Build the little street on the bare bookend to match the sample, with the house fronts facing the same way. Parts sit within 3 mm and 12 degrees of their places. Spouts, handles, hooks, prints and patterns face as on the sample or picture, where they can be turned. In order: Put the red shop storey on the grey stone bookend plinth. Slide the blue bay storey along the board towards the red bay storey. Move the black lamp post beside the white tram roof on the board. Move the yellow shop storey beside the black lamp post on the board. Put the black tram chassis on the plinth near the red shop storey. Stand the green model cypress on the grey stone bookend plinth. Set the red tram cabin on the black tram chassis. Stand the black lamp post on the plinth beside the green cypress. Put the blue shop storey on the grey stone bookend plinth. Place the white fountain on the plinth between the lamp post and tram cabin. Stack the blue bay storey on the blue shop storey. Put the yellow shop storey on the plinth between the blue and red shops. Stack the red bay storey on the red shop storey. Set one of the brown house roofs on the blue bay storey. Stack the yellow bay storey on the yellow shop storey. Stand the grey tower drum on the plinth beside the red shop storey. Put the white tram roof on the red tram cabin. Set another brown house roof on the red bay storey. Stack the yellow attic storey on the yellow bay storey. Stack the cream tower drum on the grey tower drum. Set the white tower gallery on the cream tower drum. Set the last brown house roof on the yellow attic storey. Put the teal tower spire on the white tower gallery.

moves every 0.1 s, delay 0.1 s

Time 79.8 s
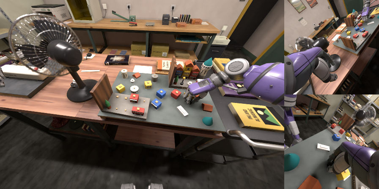C549 R566600329497600500400497503012t515531625i524558626m506559626r490540566e619541265 L394544299500600500452500412030t515476624i524432625m506430625r490460566e377528213 E500549

Rm500496498
R500498500t501509498r500500497
R499495500r500500497
R495491500500502500500r500500497
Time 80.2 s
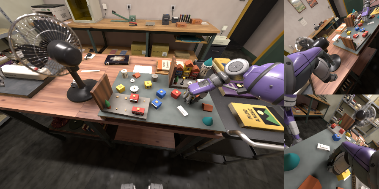C549 R566600329497600500400497503011t515533624i524558626m506559625r490540563e619541265 L394544299500600500452500412030t515476624i524432625m506430625r490460566e377528213 E500549

R489490499500505500500
R477489497500510500500r500500497
R467489495500515500500e502493498
R460488495500518501500e501493500
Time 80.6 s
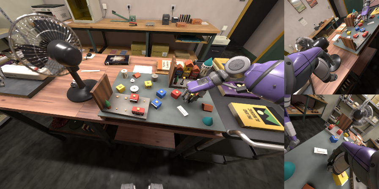C549 R561596329497600501401497510011t515533624i524558626m506559625r490540560e619540264 L394544299500600500452500412030t515476624i524432625m506430625r490460566e377528213 E500549

R456488494500519501500r500501498e499494504
R454488494500520501500
R453488494500521500500
R454488494500521500500r500501499
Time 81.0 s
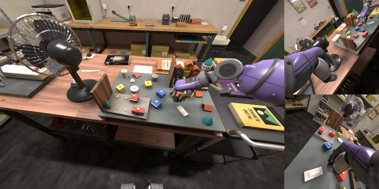C549 R544591326497600501406497535011t515533624i524558626m506559625r490541557e619538266 L394544299500600500452500412030t515476624i524432625m506430625r490460566e377528213 E500549

R454489494500521501500
R455491494500521501500
R454491494500521501500
R455492495500521500500
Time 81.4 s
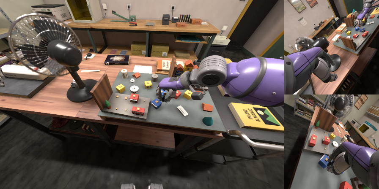C549 R525587324498600502421497561011t515533624i524558626m506559625r490542556e613539275 L394544299500600500452500412030t515476624i524432625m506430625r490460566e377528213 E500549

R454493495500521500500
R454495495500521501500e454507538
R454497494500521501500e447506537
R455500495500520500500e442507533
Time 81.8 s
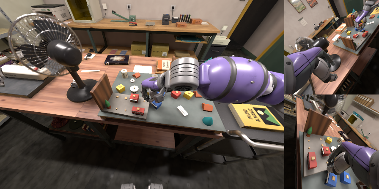C549 R504584321498600503445497583011t515533624i524558626m506559625r490542556e591543295 L394544299500600500452500412030t515476624i524432625m506430625r490460566e377528213 E500549

R454504494500520500500e437510529
R454506494500521500500e434510523
R455509494500521500500e433511516
R457513494501519500500e436512509
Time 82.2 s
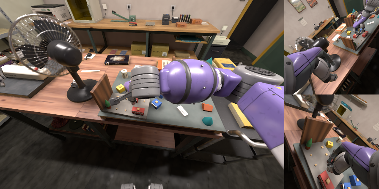C549 R486586319499600503471497596011t515533624i524558626m506559625r490542556e565547304 L394544299500600500452500412030t515476624i524432625m506430625r490460566e377528213 E500549

R461517494501517500500e443513503
R472515496500512500500
R482511498500508500500
R492507499
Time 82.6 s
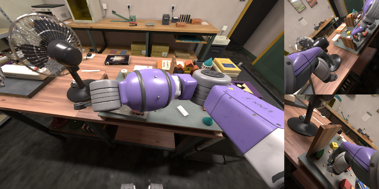C549 R472591317500600503492497600011t515533624i524558626m506559625r490542556e547551304 L394544299500600500452500412030t515476624i524432625m506430625r490460566e377528213 E500549

hold
hold
hold
R500501500500500502500
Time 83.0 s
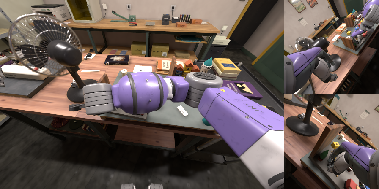C549 R470593317500600503494497600011t515533624i524558626m506559625r490542556e546551304 L394544299500600500452500412030t515476624i524432625m506430625r490460566e377528213 E500549

R501501499499500503500
R501502499
R500503499
R499504499
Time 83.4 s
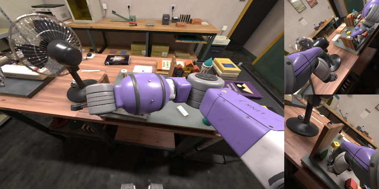C549 R470593317497600503494497600011t515533624i524558626m506559625r490542556e547553304 L394544299500600500452500412030t515476624i524432625m506430625r490460566e377528213 E500549

R500504500
hold
hold
R500501500
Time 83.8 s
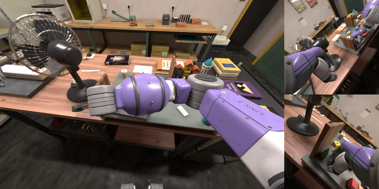C549 R470594317497600503494497600011t515533624i524558625m506559625r490542556e548553304 L394544299500600500452500412030t515476624i524432625m506430625r490460566e377528213 E500549

hold
Rt502512497i499493498m500495499
R500502500t503521492i498489496m499491496r500500501
R500503500t504530487i497484493m499486493
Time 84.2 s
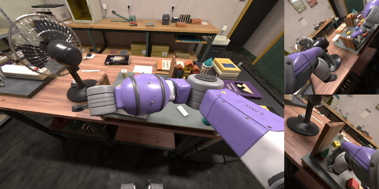C549 R470594317497600503494497600010t515533624i524558626m506559625r490542556e547553304 L394544299500600500452500412030t515476624i524432625m506430625r490460566e377528213 E500549

R500507500m499486493r500501500
R500509500t504529487i496484493m499486493
hold
hold
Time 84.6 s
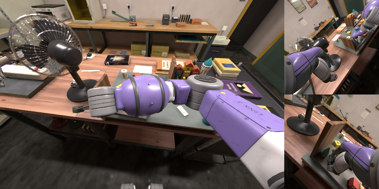C549 R470596317497600503494497600007t515535624i524557625m505558625r490543556e547554304 L394544299500600500452500412030t515476624i524432625m506430625r490460566e377528213 E500549

R501507501
hold
R501506501t504521492i498487495m501489495
R501504501t501507498i499496499m501496499
R501501501t500499500i500501500m500501500
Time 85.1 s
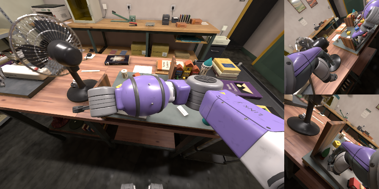C549 R470596317497600502494497600007t515535624i524557625m504558625r490543556e548554304 L394544299500600500452500412030t515476624i524432625m506430625r490460566e377528213 E500549

Ri499501500m499501500
R500500500t500499500i500501500m499502500
Rt500498500i500502500m500502500
Rt500495500i500506500m500505500r500499501
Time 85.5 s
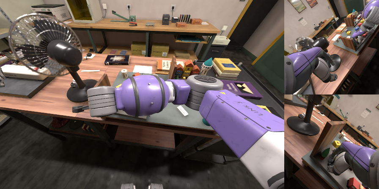C549 R470595316497600502494498600012t515533624i524560626m504560625r490543556e547554304 L394544299500600500452500412030t515476624i524432625m506430625r490460566e377528213 E500549

R501499501t500491500i500510499m501507500r500498505
R500498500t500495501i500504500m502502500r500498506
R500495500t500492500i500505500m502506500r500499506
R501492500t500491500i500508500m501510500r500499504
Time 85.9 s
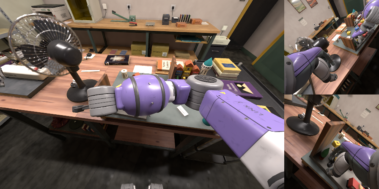C549 R470595316498600502494497600026t515526624i524567625m505566625r490541562e548554304 L394544299500600500452500412030t515476624i524432625m506430625r490460566e377528213 E500549

R505488501500503501500t500490500i500511500m501513500r500499503e504492502
R512485502500506503500e509486504
R523483504500511505500r500500501e520479506
R533485506500515507500r500500501e528476505
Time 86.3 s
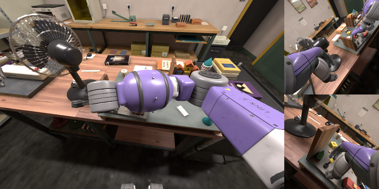C549 R474590317495600503500497600048t515516624i524578625m506579625r490540565e549551305 L394545299500600500452500412030t515476624i524432625m506430625r490460566e377528213 E500549

R537486506500518508500e532475503
R537489506500518508500e532475501
R537493506501518508500e532476499
R537496506501518508500e532478496
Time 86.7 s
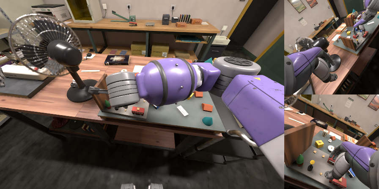C549 R490584320483598507528498596049t515515624i524579625m506579625r490540566e565538306 L394544299500600500452500412030t515476624i524432625m506430625r490460566e377528213 E500549

R538500505502518507500e531489493
R537503505503518507500e530501491
R537506505503518507500
R537508505503518507500
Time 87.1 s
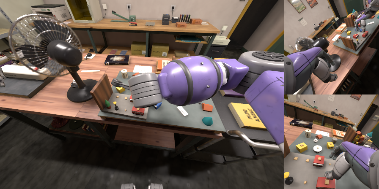C549 R503584322476596515548499587049t515515624i524579625m506579625r490540566e575536304 L394544299500600500452500412030t515476624i524432625m506430625r490460566e377528213 E500549

R537510505504518507500
R535511505505518506500e525510486
R527510504504514504500
R518508503503509503500
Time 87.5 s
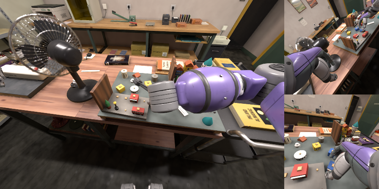C549 R518589325472592528570500571049t515515624i524579625m506579625r490540566e588541297 L394544299500600500452500412030t515476624i524432625m506430625r490460566e377528213 E500549

R508506501
R503502500
hold
hold
R499505500500501500500
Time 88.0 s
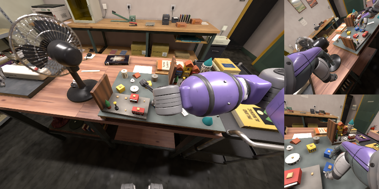C549 R521590325472591530572500569049t515515624i524579625m506579625r490540566e590543296 L394545299500600500452500412030t515476624i524432625m506430625r490460566e377528213 E500549

R499510500
R500516500
R500519500
R500517500
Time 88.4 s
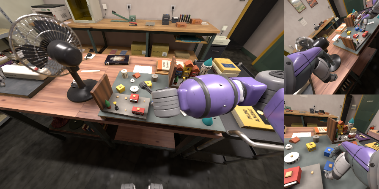C549 R520594325472591530573500568049t515515624i524579625m506579625r490540566e589545295 L394545299500600500452500412030t515476624i524432625m506430625r490460566e377528213 E500549

R500513500t500503500i500497500m500497500
R500508500t500505500i500495500m500495500e498501501
R500504500t500505500i500495500m500495500
Rt500504500i500495500m500495500
